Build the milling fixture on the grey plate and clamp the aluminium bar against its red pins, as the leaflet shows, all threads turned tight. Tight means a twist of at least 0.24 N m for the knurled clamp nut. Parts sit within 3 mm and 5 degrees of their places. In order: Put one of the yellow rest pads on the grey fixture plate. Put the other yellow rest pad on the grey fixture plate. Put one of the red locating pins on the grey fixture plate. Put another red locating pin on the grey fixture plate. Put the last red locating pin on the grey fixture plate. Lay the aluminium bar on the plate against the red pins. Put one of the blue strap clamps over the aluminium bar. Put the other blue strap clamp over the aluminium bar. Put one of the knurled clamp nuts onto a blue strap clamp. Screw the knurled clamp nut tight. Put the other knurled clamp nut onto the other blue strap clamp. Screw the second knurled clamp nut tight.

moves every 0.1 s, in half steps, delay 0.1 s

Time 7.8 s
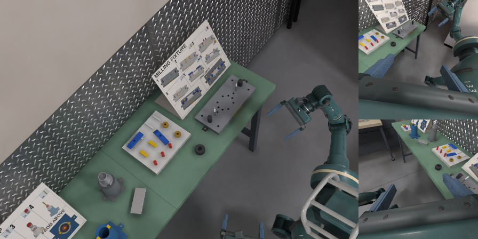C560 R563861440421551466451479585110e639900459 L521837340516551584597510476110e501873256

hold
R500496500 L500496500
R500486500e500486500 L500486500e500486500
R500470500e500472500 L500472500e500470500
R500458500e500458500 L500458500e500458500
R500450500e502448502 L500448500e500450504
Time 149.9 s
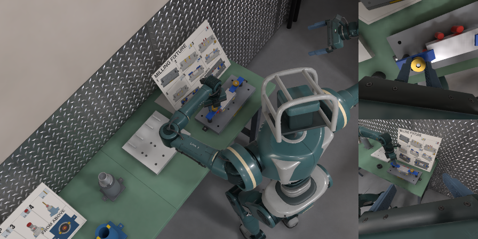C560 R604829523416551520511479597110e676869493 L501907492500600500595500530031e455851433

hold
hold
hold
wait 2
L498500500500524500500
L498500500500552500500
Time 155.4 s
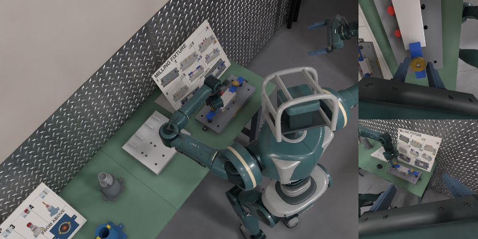C560 R604829524416551520511479597110e676869493 L501907492500600500561500421040e455851433

L500500500500392500500
L500500500500392500500
L500500500500390500500
L500500500500390500500
L500500500500390500500
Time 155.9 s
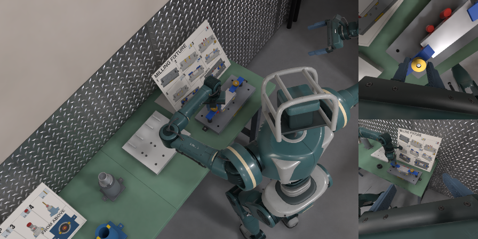C560 R604829524416551520511479597110e676869493 L501907492500600500599500510040e455853432

L500500500498390500500
L500500500498398500500
L500500500500416500500
L500500500500438500500
L500502500500468500500
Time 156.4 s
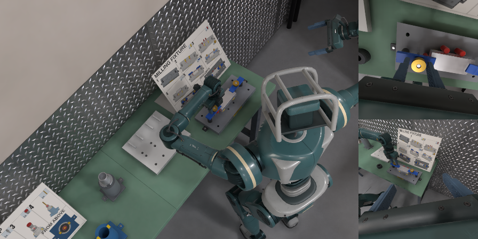C560 R604829524416551520511479597110e676869493 L501907492500600500559500581040e455855432

hold
hold
L500498500500500500480
hold
L500500500
hold
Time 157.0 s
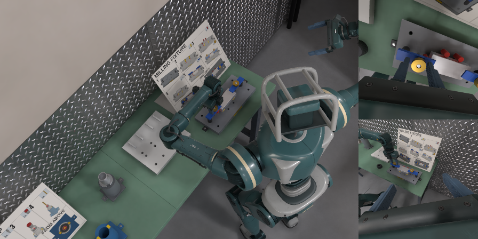C560 R604829524416551520511479597110e676869493 L501907492500600500555500583040e455855432

hold
hold
hold
hold
L500500498500510502500
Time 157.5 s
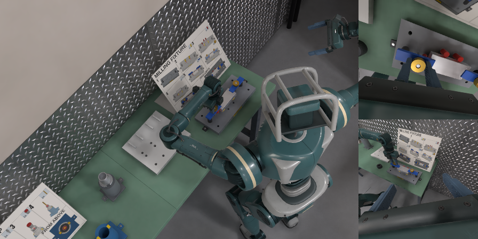C560 R604829524416551520511479597110e676869493 L501907493501600501556499583030e455855432

L500500498500536502500
L500500498498564500500e498490500
L500500498498588500500
L498500498500604500500
L498500498500610500500
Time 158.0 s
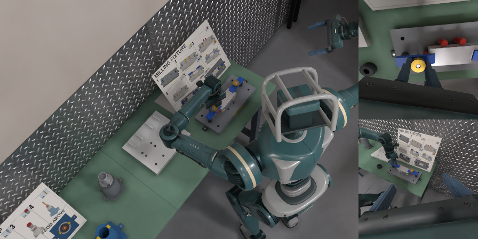C560 R604829524416551520511479597110e676869493 L501907493501600500594499535030e455853433

L498500498500610502500
L498500498500612500500
L498500498500612500500
L498500498500610502500
L498500498500610500500
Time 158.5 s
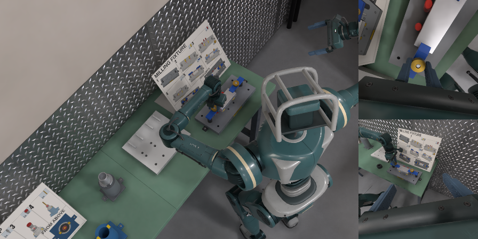C560 R604829524416551520511479597110e676869493 L501907493500600500579500439030e455852433

L498500498500610500500
L498500498500610502500
L498500498500612502500
L498500498500612500500
L498500498500610500500e500486502
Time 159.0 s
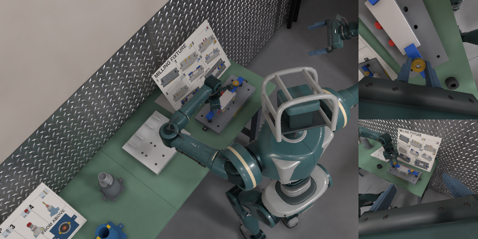C560 R604829524416551520511479597110e676869493 L501907492500600500480500402030e455851433

L498500498500610500500
L498500498500610502500
L498500498500610502500
L498500498500612500500
L498500498498612500500
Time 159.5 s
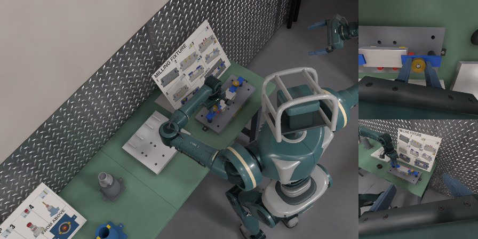C560 R604829524416551520511479597110e676869493 L501907492500600500410500456030e455849433

L498500498500610500500
L498500498500604500500
L498500498500588502500
L498500498500562502500
L498500498500532500500
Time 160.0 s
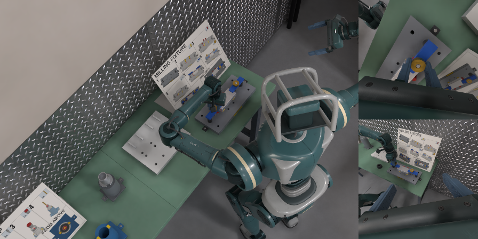C560 R604829524416551520511479597110e676869493 L501908492500600500407500537030e455849433

hold
hold
L500500500
hold
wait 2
L500500500500500500510
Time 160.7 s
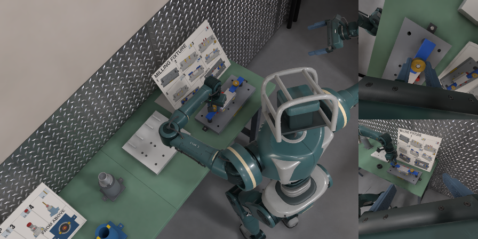C560 R604829524416551520511479597110e676869493 L501908492500600500409500541030e455849433

hold
hold
hold
hold
L500500500500484500500
L498500498498458500500
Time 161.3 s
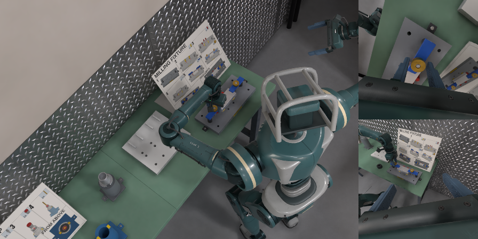C560 R604829524416551520511479597110e676869493 L501908492500600501407500537040e455849433

L498500498498428500500
L500500500500406500500
L500500500500394502500
L500500500500392500500
L500498500500392500500
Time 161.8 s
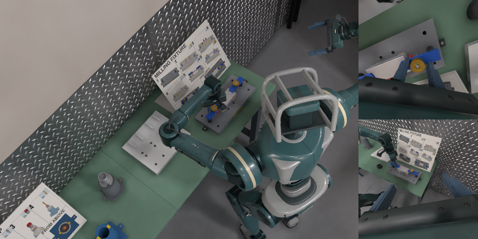C560 R604829524416551520511479597110e676869493 L501908492500600500415500447040e455850433

L500500500500390500500
L500500500500390500500
L500500500500390500500
L500500500500390500500
L500500500500392500500
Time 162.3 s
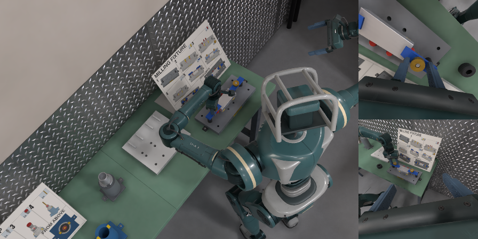C560 R604829524416551520511479597110e676869493 L501907492500600500491500400040e455851433

L500500500500392500500
L500500500500390500500e500498500
L500500500500390500500
L500500500500390500500
L500500500500390500500
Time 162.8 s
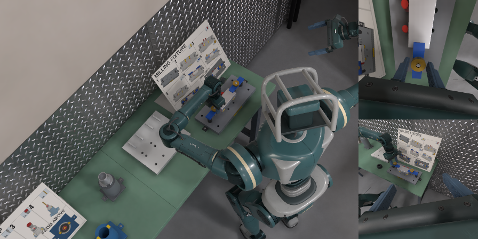C560 R604829524416551520511479597110e676869493 L501907492500600500580500440040e455852433

L500500500500392500500
L500500500500392500500
L500500500500390500500
L500500500500390500500
L500500500500392500500
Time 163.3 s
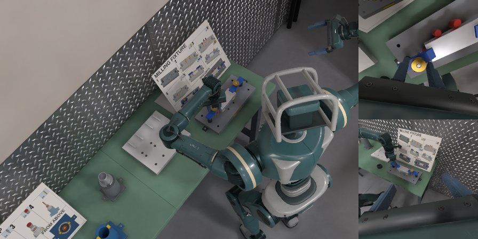C560 R604829524416551520511479597110e676869493 L501907492500600500593500536040e455854432

L500500500500402500500
L500502500498418500500
L500502500498448500500
L500500500500478500500
hold
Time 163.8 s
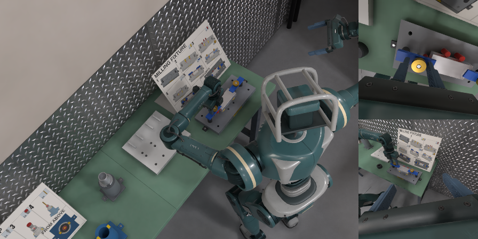C560 R604829524416551520511479597110e676869493 L501908492500600500556500583040e455856432

L500500500500500500480
hold
hold
hold
hold
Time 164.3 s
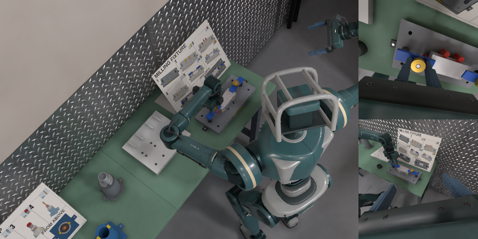C560 R604829524416551520511479597110e676869493 L501908493501600500556499583031e455856432

L500500498500518502500
L498500498500544502500
L498500498500572500500
L498500498500594500500
L498500498500606500500
